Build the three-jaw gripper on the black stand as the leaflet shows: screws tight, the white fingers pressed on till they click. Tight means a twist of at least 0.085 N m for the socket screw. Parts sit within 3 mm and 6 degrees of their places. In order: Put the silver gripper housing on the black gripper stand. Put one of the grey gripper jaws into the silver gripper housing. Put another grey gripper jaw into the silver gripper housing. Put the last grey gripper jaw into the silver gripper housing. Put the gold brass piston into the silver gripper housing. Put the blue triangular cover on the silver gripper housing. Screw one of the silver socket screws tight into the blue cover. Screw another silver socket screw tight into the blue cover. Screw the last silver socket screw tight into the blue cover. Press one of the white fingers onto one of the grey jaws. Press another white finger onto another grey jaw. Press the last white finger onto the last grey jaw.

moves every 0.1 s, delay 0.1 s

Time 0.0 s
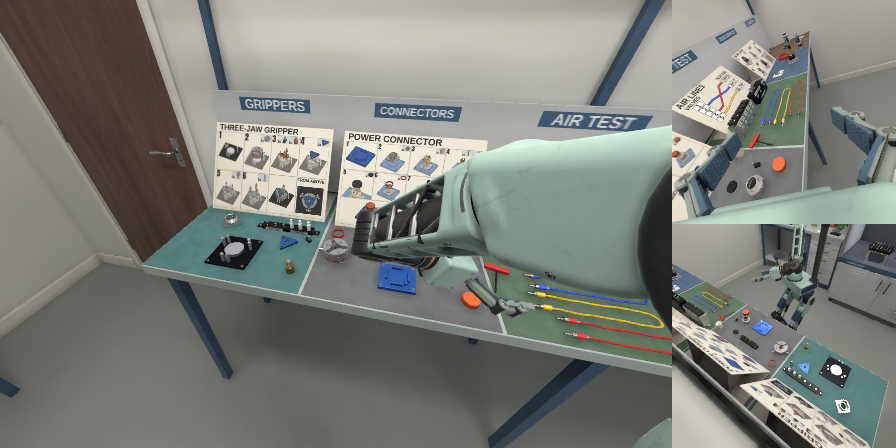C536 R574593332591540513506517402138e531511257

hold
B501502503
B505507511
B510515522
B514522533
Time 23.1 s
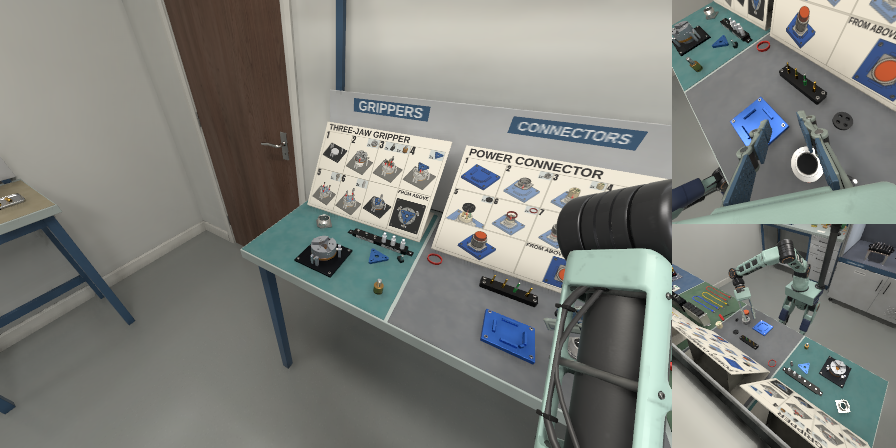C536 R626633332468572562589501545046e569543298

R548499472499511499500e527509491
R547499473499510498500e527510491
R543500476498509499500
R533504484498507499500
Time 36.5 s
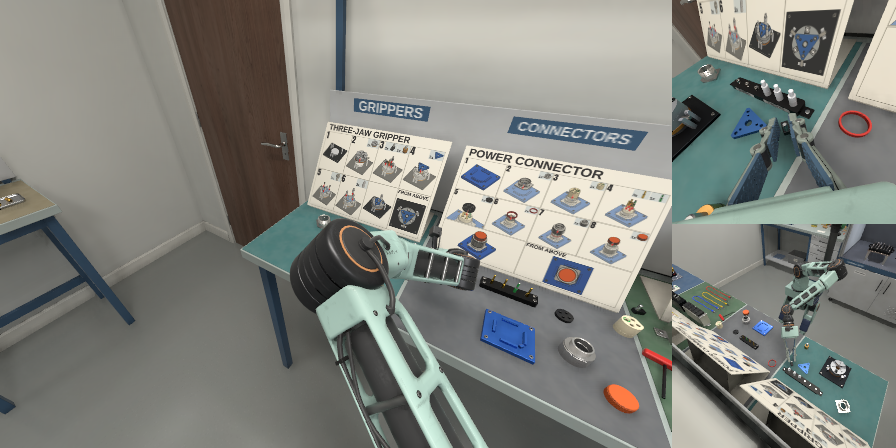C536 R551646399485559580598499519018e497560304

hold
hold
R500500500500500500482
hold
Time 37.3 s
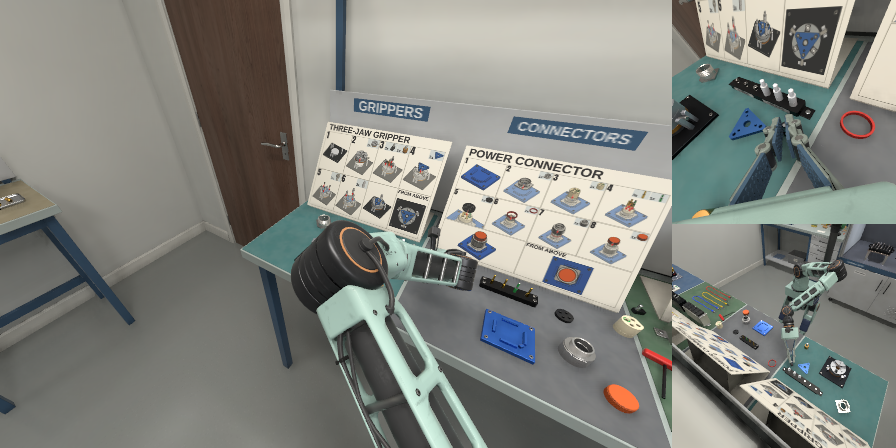C536 R551647399485559580598499519007e497561304

hold
hold
R500491500
R500481500
R500477500
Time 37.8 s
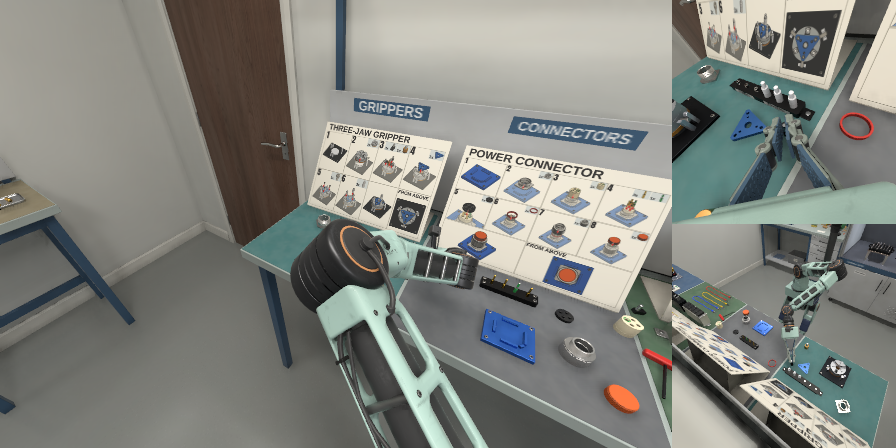C536 R551644399485559580598499519007e497560304

R501481499
R500489500e498496496
hold
hold
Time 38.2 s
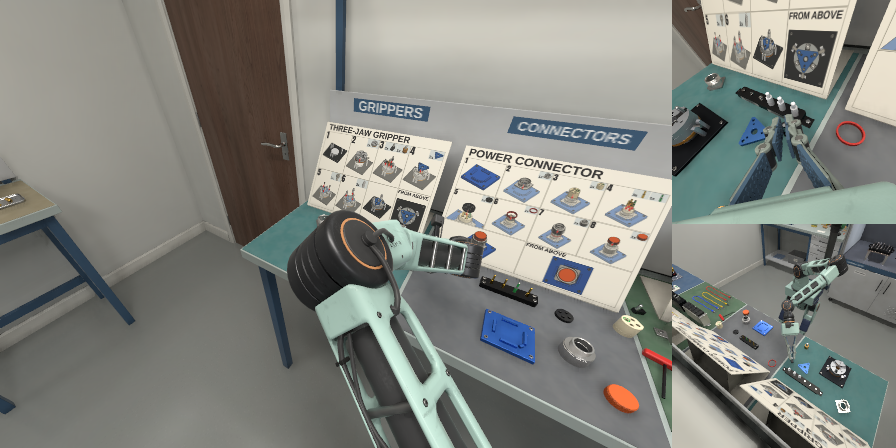C536 R551638399485559579598499519007e497555301

R501500500
hold
hold
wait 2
R492493501
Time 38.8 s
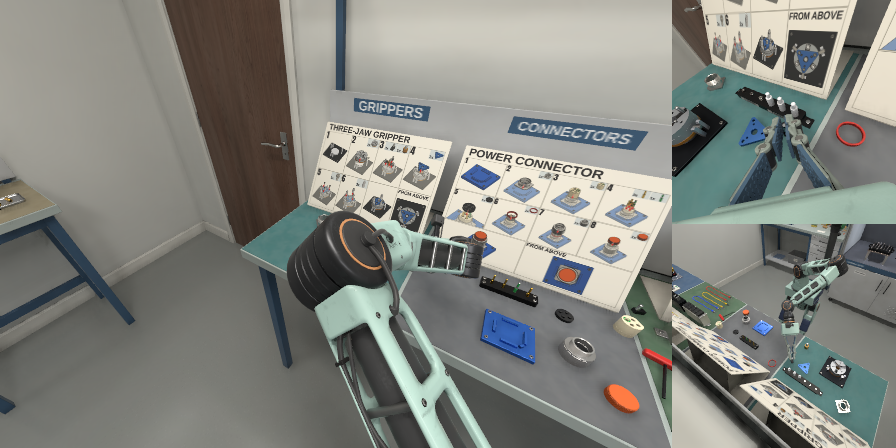C536 R551638399485559580598499519007e497555301

R481486502500499500500
R467486503500497500500
R456491504500496500500
R450493505500496500500
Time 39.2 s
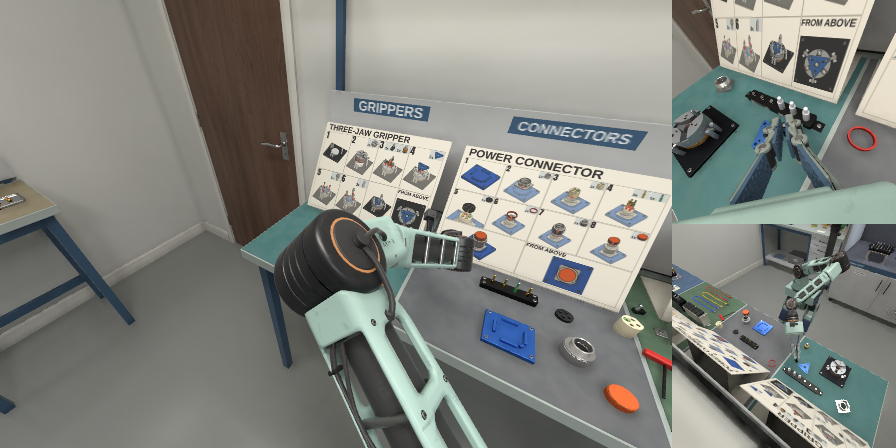C536 R543634400483559579598499521007e493552297

R448494505501495500500e480497482
R447494505501495501500e481499483
R448494505500495501500e484498483
R448494505500495500500
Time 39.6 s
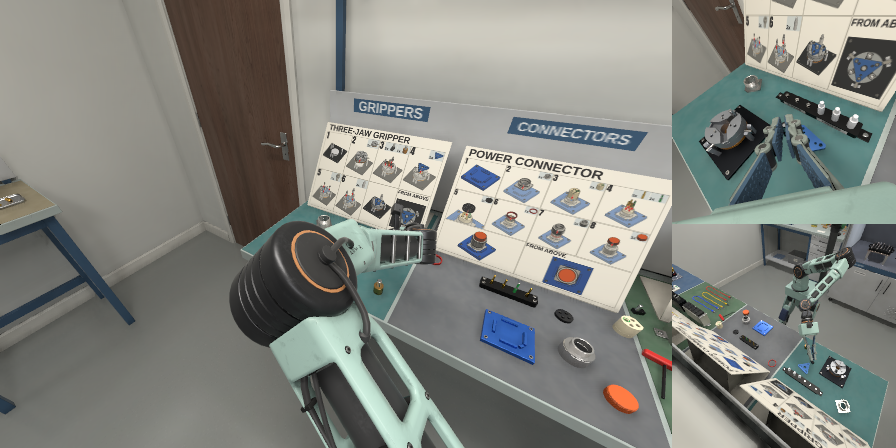C536 R521631402478558578596499527007e485551288

R449494505500495500500
R451495505500496500500
R455497504500496500500
R466503503500497500500
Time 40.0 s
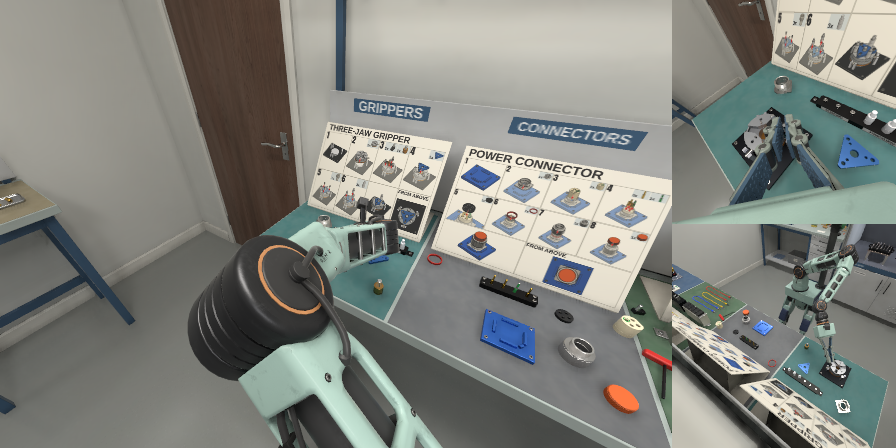C536 R499629405473559576594500534007e480549282

R478507502501498500500
R489505501
R497502500500499501500
hold
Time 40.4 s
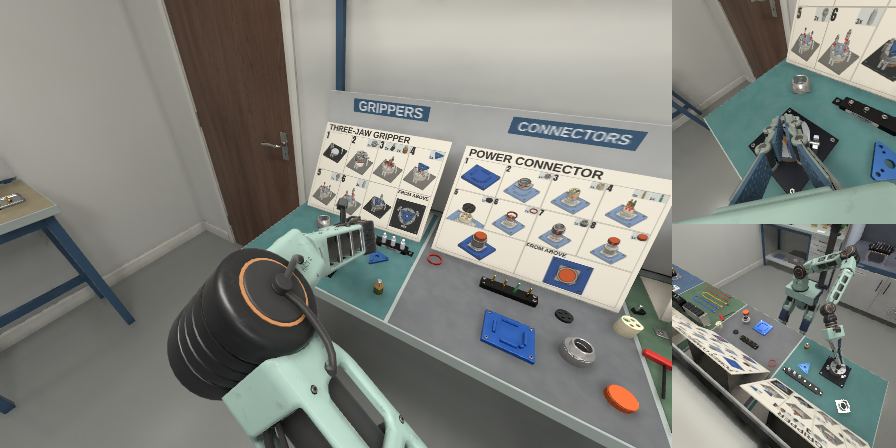C536 R488631406471558576593499537007e477551280

R501500500
hold
hold
R501505499e496506500
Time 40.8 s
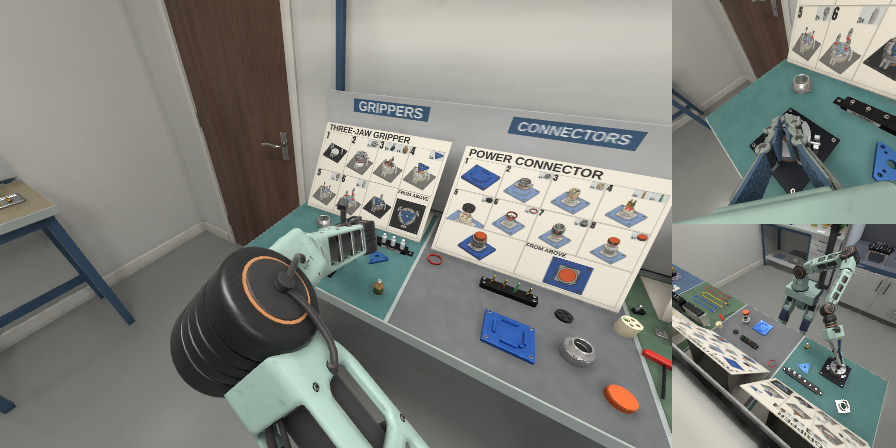C536 R488631406470558575593500537007e478551281

R501510498
R500512498
R500511498
R502507496
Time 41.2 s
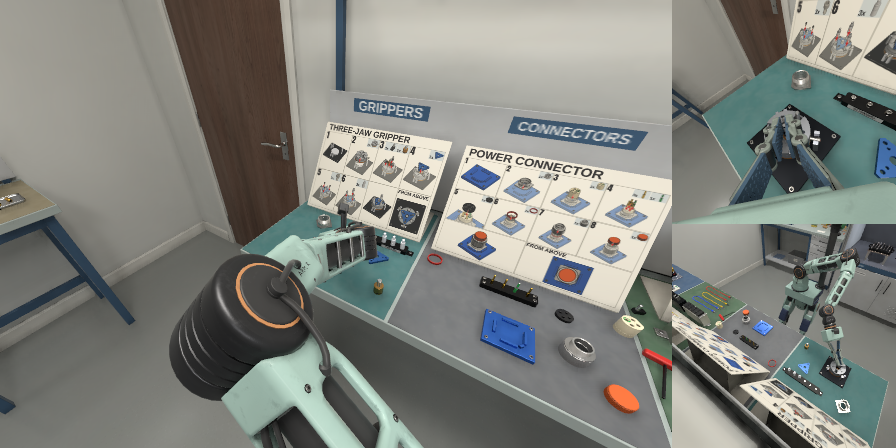C536 R488634405470558575593500537007e476554281

R504503493
R505500492
R505500492
R504500492
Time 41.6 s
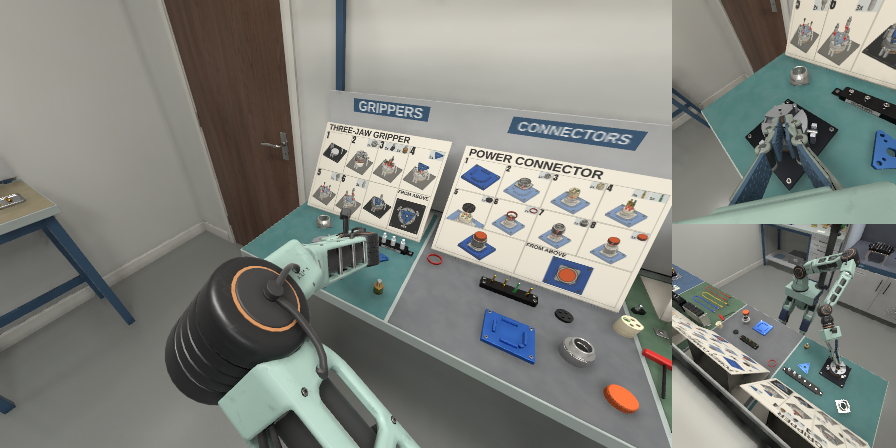C536 R490636402470558575593500537007e475554281

R504500492
R503502495
R502503498
hold
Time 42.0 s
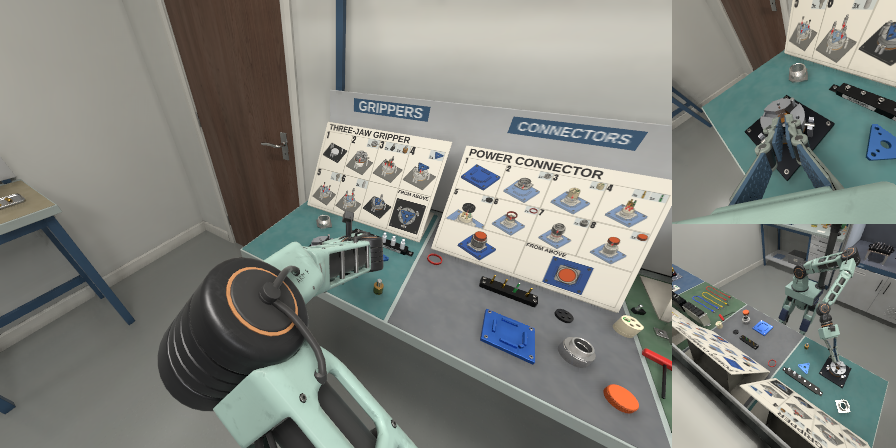C536 R491636400470558575593500537007e475553279

R500502500
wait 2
R500501500
R500500500500500499514
R500500500500500499511
hold
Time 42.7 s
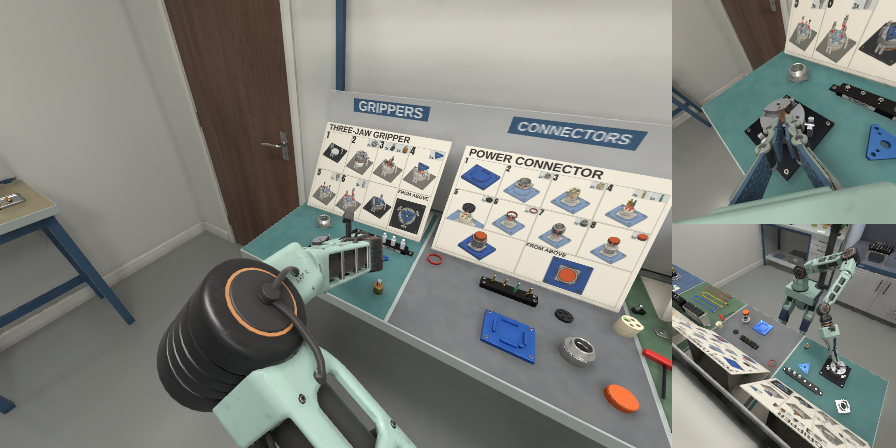C536 R491636399470558576593499537009e475553279

R500499500
hold
hold
hold
R506494491
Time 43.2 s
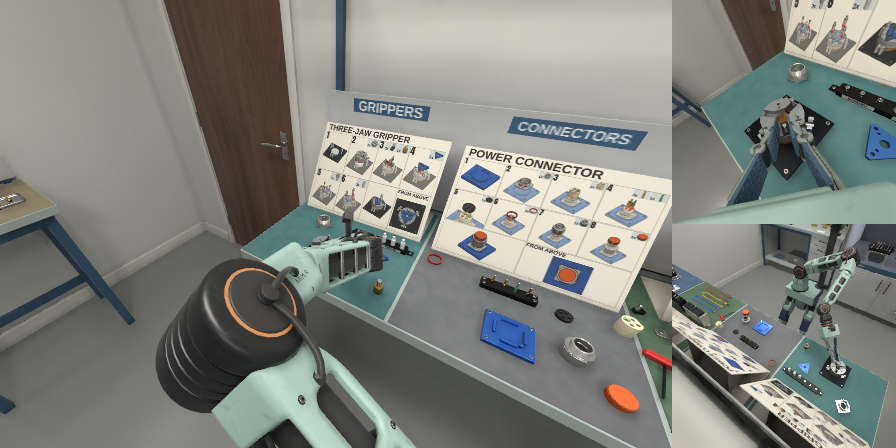C536 R491636399470558576593499537018e475553279

R514487482500501500500
R525484477499503500500
R535486476499504500528e508481489
R544490479499506500500e509485494
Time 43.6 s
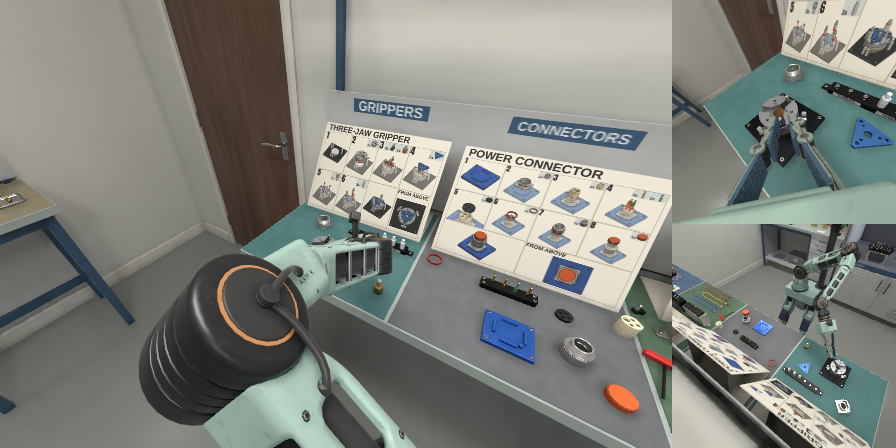C536 R497632393472559576594499535018e477547275

R549493481498507500500e511488500
R552496484498507499500
R553498486498507499500
R554498487498508500500
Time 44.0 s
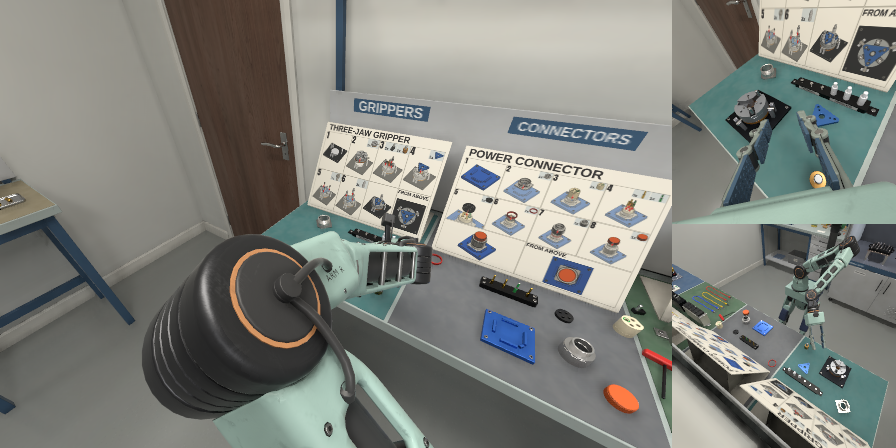C536 R518628384479560577596499526046e481542274

R555498487498508500500e516494512
R555498486498508499500e515496513
R554499487498508499500e517497514
R554499487498508500500e519497515
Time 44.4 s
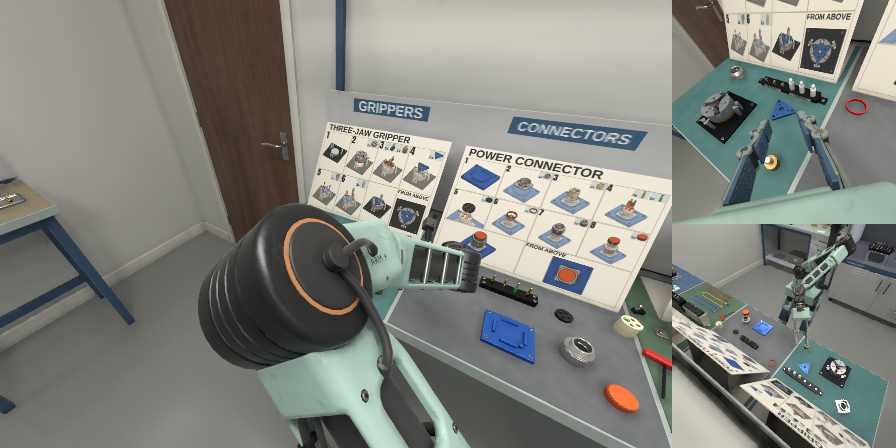C536 R541627378488562577599500515046e488539279

R554498486498508500500e520498515
R554498486498508499500e521498516
R554498487498508499500e523499517
R555498487498508500500e525500517
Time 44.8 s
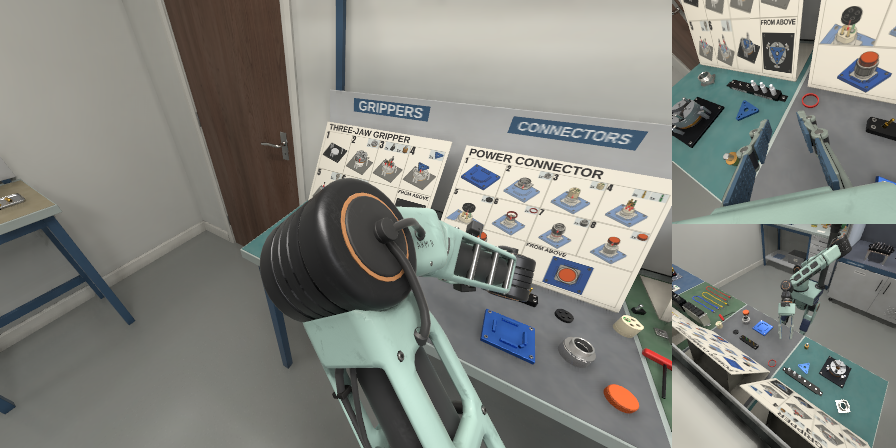C536 R564626372497564577600500504046e497538286

R555498486498508500500e526501517
R554498486498508500500e526501516
R554498486498508500500e527502516
R554499486498508500500e528504516
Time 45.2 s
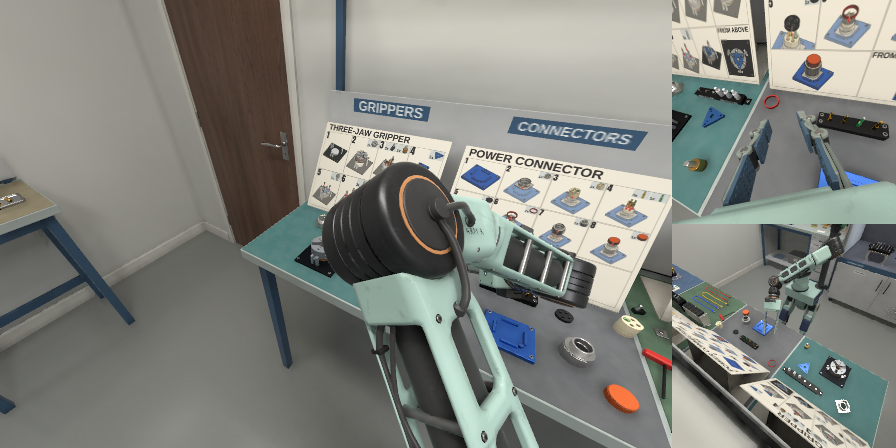C536 R588625366506566575600500492046e509538294

R555498486498508500500e529505516
R554498486498508500500e530506514
R554498485498509499500e531507513
R554498486499509499500e531507512
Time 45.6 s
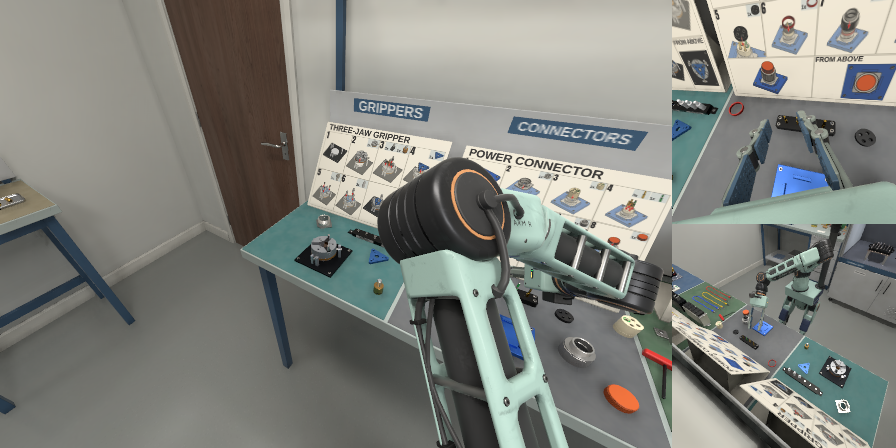C536 R611625360514569571598500481046e522540300

R554498486499508500500e534508511
R553499486498508500500e534510510
R553498486498508500500e533510508
R553498486499508500500e534511507
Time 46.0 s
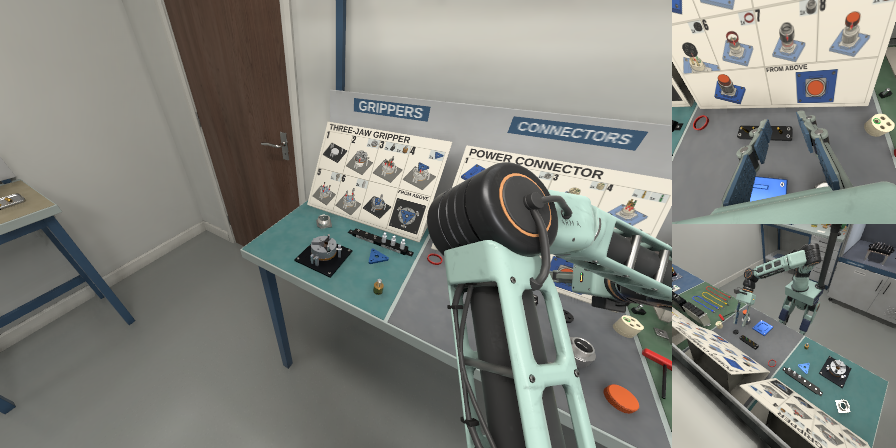C536 R635624353522570568595500469046e537543305

R554498486499508500500e536512505
R553498486499508500500e535513504
R552497486499508500500e535514502
R553498486499508500500
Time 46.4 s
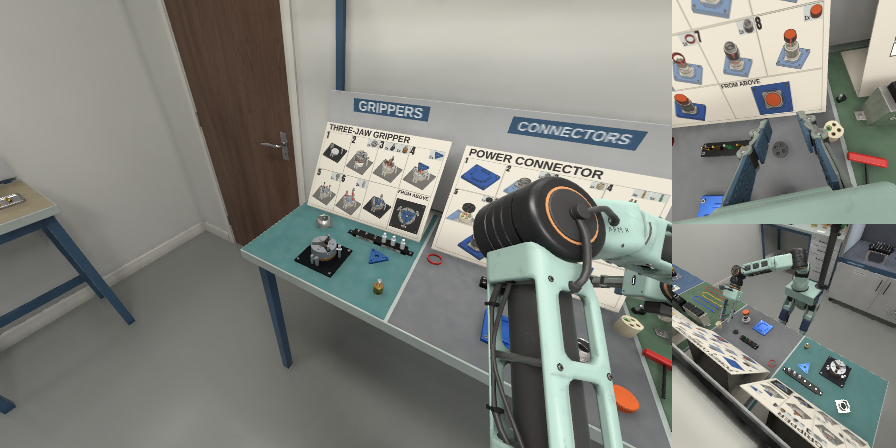C536 R659623347529572563591500458046e554549307

R552499487498508500500
R549502490499508500500
R545505494499507500500
R533509500500505500500
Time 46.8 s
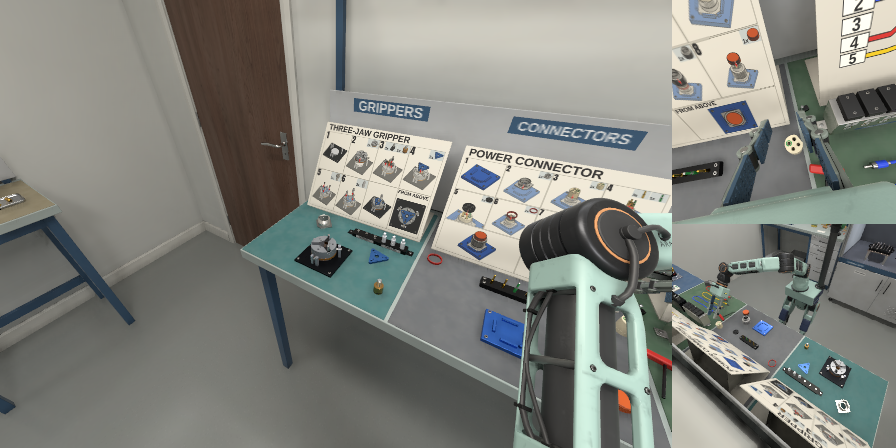C536 R681623341535574558585500448046e570555306

R520512505
R509508505500501499500
hold
R499500500
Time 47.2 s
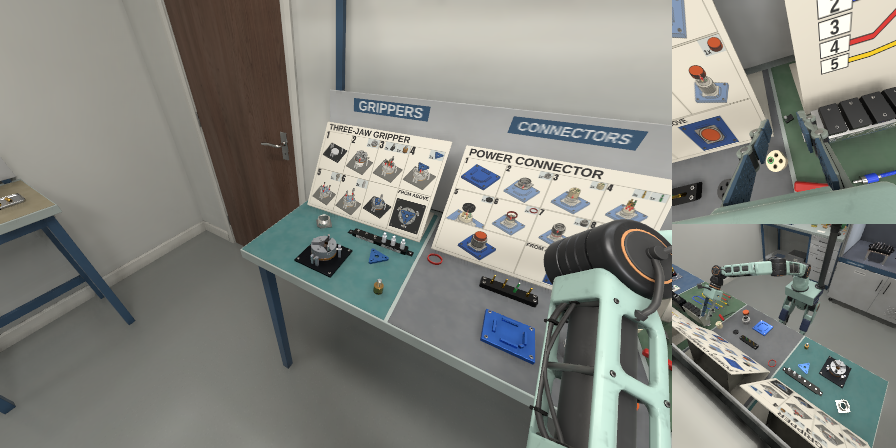C536 R692627342537574555583500444046e579561305

hold
hold
hold
R500500500500500500472
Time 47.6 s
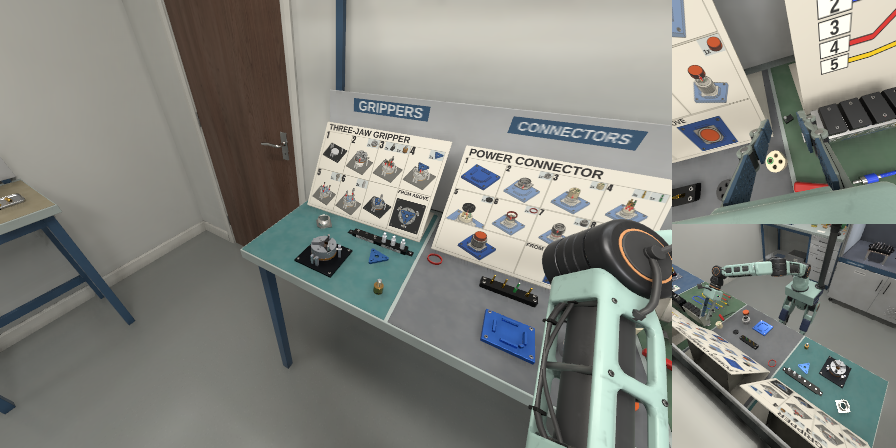C536 R692627342538574555583500444046e578561305

hold
hold
hold
hold
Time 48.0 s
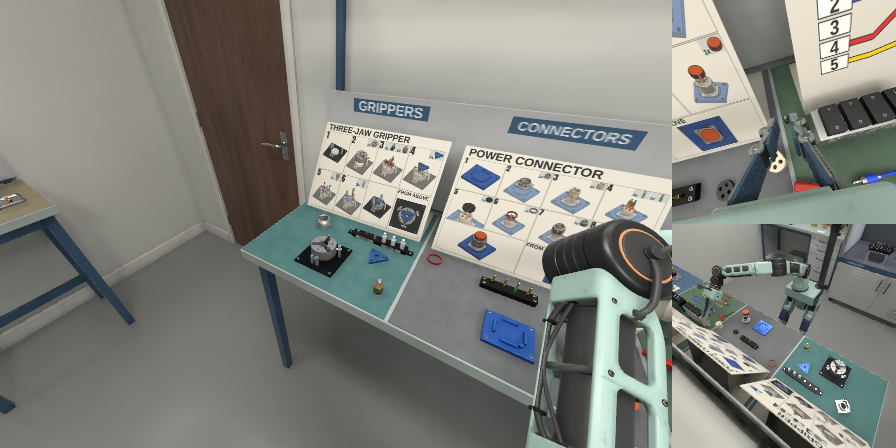C536 R692627342538574555583500444018e578561305

hold
R500501501
R503509505
R505518510500499500500e507515504
R507524513e509519504
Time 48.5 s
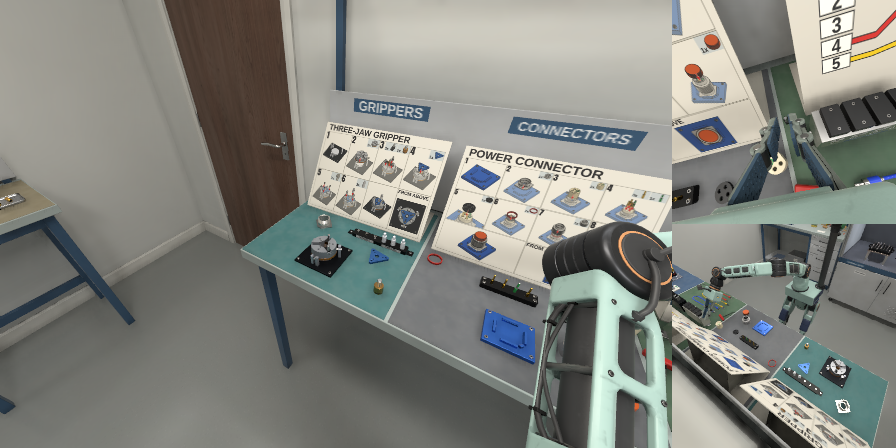C536 R693629343537574555583500444018e579562305

R508524513500499500500e510519502
R507522511
R506520510501499500500
R504516509
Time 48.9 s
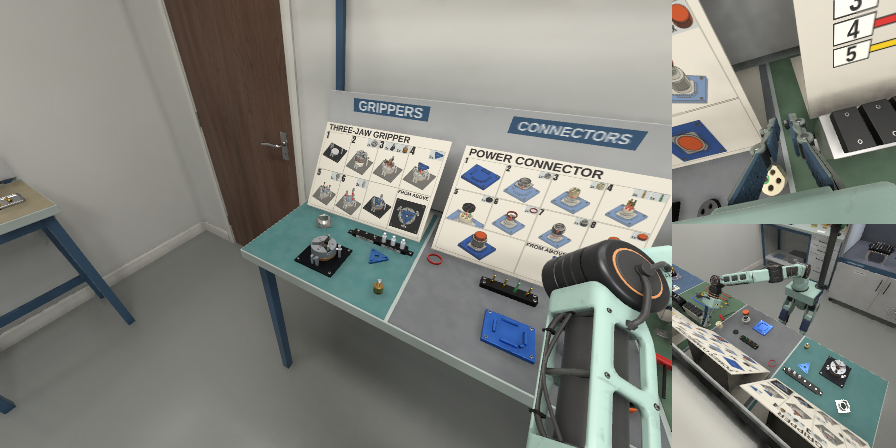C536 R696640349536575556584500445018e583570306

R505512506
R503512506
R503511505
R502506503
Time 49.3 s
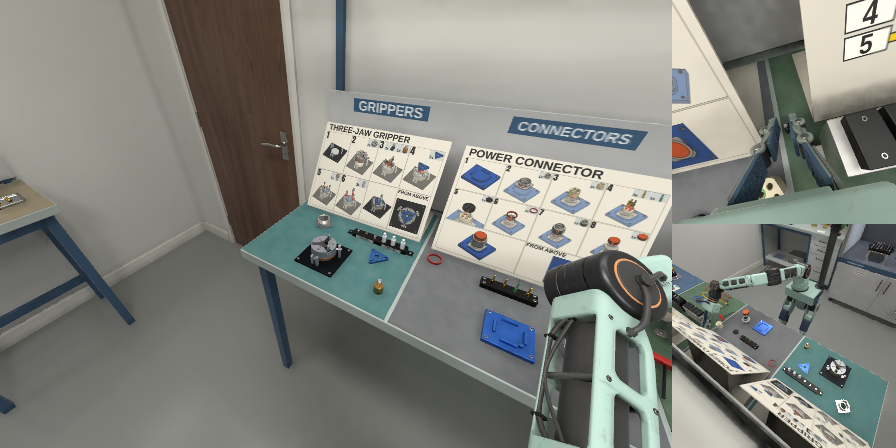C536 R697645351536574557584500446018e586574306

hold
hold
R500500500500500500482
hold
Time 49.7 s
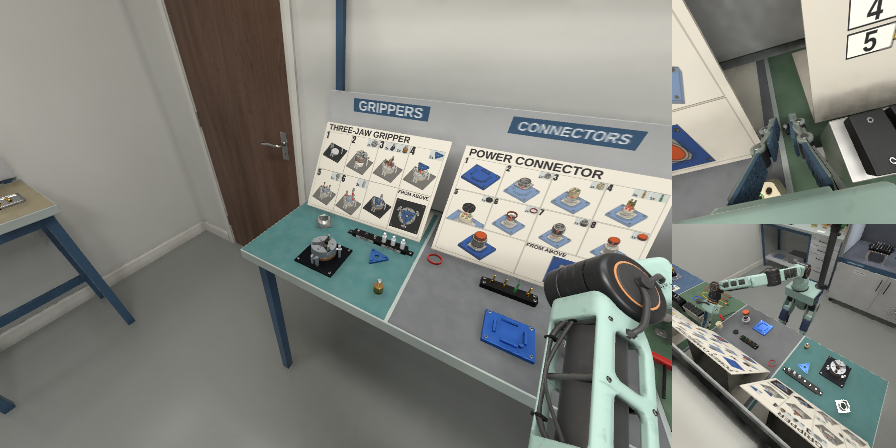C536 R698646352536574557584500446018e587575306

hold
hold
hold
hold
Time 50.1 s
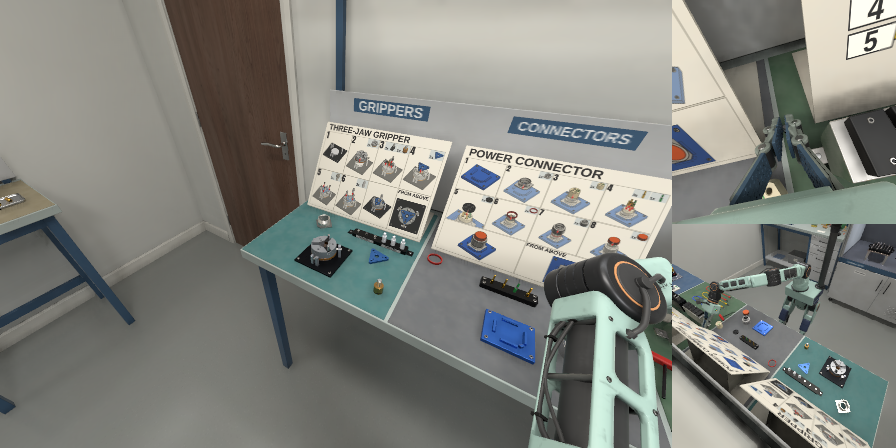C536 R698646352536574557584500446007e587575306

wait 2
R500490500
R500481500
R500478499
R500481500
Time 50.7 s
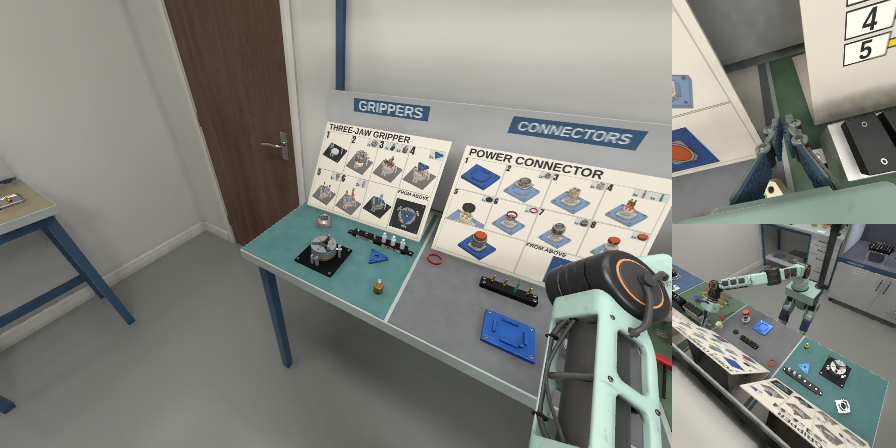C536 R698642352536574556584500446007e586573306

R500489501
hold
R500500500
hold
